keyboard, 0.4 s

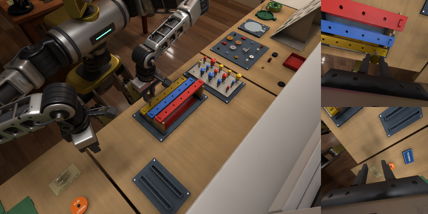R -209 504 215, 0 100 0, 47 0 -88, 40. L -60 596 453, 0 100 1, -70 1 -71, 26. Base. Camera 1527, -2 83 56, 100 2 0

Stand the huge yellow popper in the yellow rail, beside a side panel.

L> f10 x8
